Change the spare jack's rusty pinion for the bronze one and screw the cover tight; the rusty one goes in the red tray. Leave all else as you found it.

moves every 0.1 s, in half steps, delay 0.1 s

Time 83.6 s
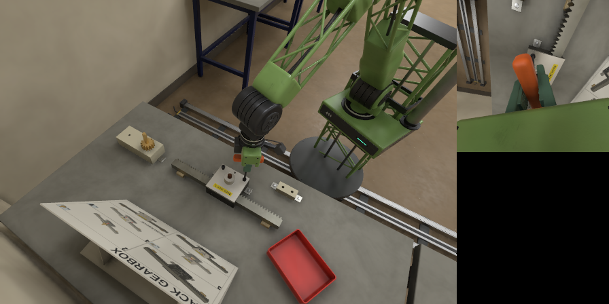C554 R521664350501600500512499401017e594532408

R500502500500420500500
R500502500500420500500
R500502500500420500500
R500502500500420502500
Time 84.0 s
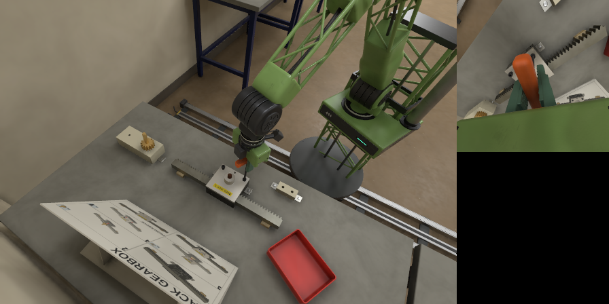C554 R521664350501600500567499426017e594532408

R500502500500420502500
R498502500500420500500
R498502500500420500500
R500502500500420500500
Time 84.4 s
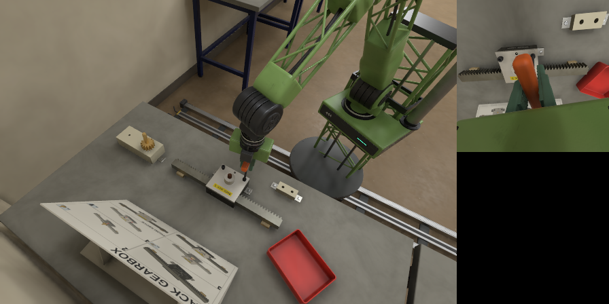C554 R521664350501600500598499478017e594532408

R500502498500420502500
R500502498500420502500
R498502500500420500500
R498502500500420500500
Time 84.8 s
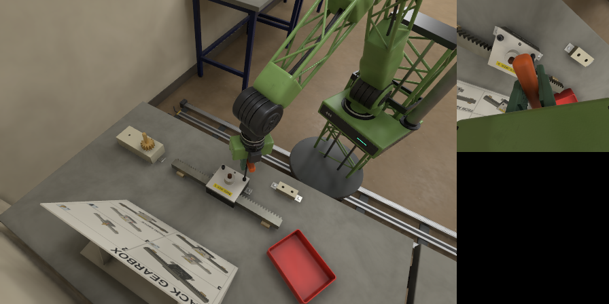C554 R521664350500600501592500539017e594532408

R498502500500420500500
R500502500500420502500
R500502500500420502500
R500502500500420502500
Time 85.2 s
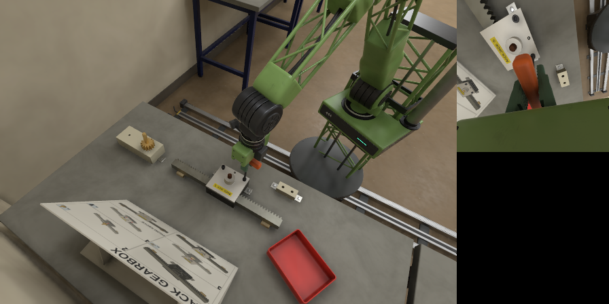C554 R521664350500600500553500585017e594532408

R498502500500420500500
R498502500500420500500
R498502500500422500500
R498502500500426500500
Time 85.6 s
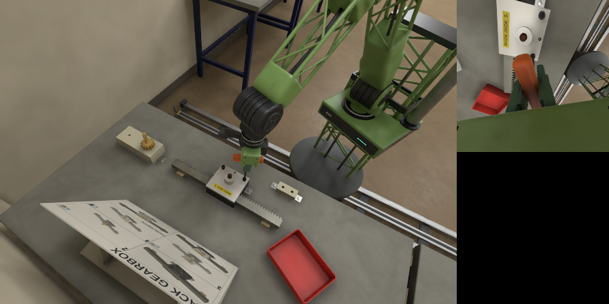C554 R521664350500600500494500600017e594532408

R500502500500438500500
R500498500500456502500
R500490500500484502500
R498484500500514500500
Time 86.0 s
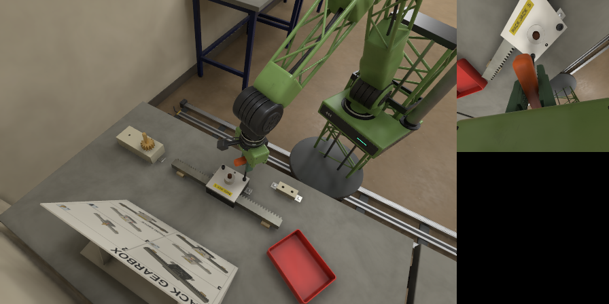C554 R521664350499600500456500590017e594532408

R498486500498546500500
R500496500500570500500
R502500500500578500500
R500500498500578500500
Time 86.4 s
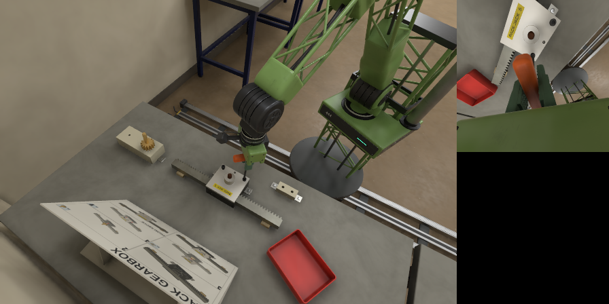C554 R521662350499600500493500600017e595531409

R500498500500578500500
R500500500500578500500
R500500500500578500500
R500500500500580500500
